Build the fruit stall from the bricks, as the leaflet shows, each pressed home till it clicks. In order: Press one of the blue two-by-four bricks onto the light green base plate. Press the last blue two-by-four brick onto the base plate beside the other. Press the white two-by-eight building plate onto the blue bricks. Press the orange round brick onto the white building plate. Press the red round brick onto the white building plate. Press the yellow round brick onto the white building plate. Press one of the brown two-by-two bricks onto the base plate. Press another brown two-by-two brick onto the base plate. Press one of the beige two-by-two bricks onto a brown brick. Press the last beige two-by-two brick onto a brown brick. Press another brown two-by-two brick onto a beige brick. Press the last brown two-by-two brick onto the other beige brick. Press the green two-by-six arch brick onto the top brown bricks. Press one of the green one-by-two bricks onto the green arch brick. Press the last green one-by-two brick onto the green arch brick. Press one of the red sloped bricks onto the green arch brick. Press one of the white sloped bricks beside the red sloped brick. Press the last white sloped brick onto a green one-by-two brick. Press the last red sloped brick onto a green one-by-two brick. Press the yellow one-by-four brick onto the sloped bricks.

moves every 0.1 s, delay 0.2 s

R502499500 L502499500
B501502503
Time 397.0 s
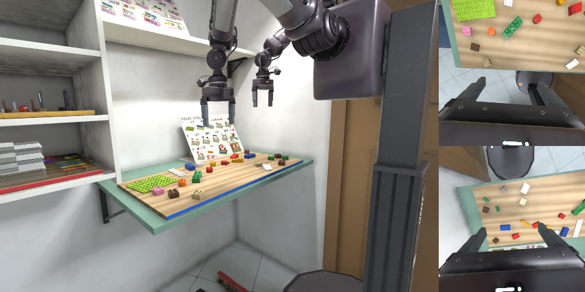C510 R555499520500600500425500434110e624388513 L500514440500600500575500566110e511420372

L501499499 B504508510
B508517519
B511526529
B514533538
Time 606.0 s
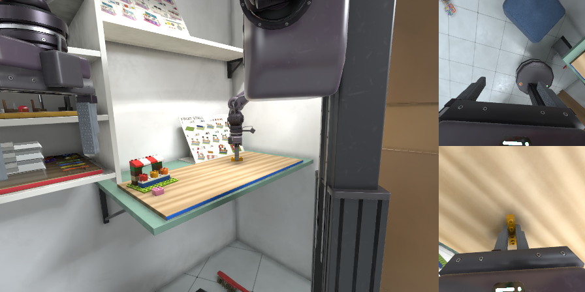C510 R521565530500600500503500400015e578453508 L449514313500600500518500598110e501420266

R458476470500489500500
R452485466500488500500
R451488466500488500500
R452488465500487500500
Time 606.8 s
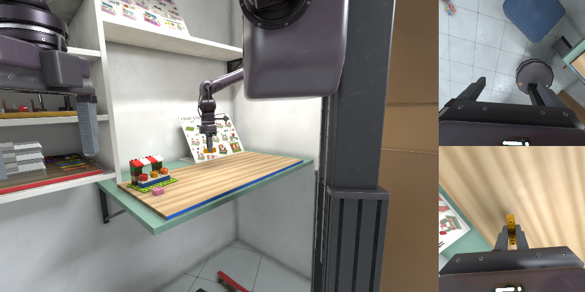C510 R481549503500600500536500407015e547452516 L449514313500600500518500598110e501420266

R451488466500487501500e442491492 Le497497502
R451488466500488501500
R452488466500488500500
R452488465500487500500
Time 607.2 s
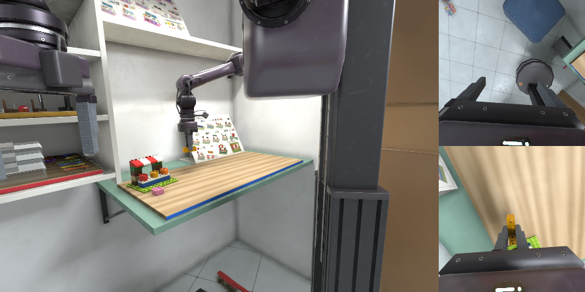C510 R461545489500600500552500415015e528449515 L449514313500600500518500598110e501419266

R452489465500487501500e448493472
R453491465500487501500e449487466
R454492468500488501500e454488464
R458496471500489501500e460495463
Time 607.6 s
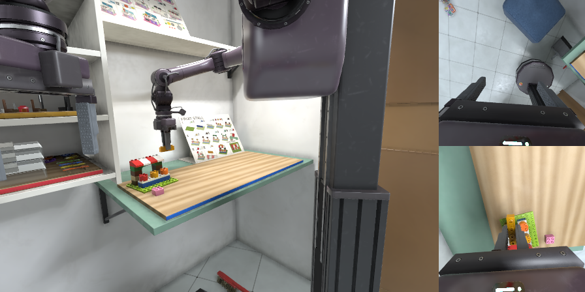C510 R439540474500600500568500427015e505447505 L449514313500600500518500598110e501420266

R471505479500492500500
R484510488500496500500
R494507496
hold
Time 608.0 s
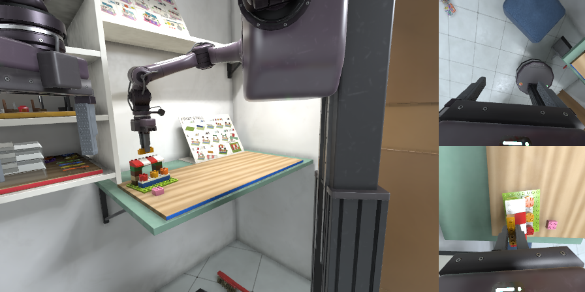C510 R422541462501600500578500437015e486445489 L449514312500600500518500598110e501420265

hold
hold
hold
R501500500
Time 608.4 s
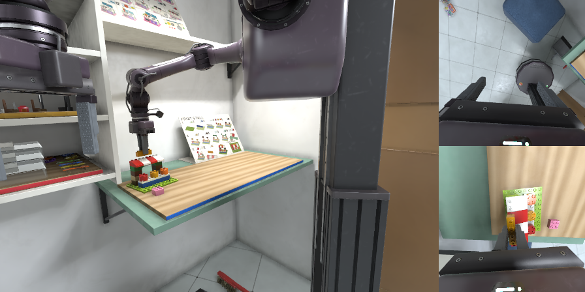C510 R422542462500600500578500437015e486445489 L449514313500600500518500598110e501420265

R502500501
R503500502
hold
hold
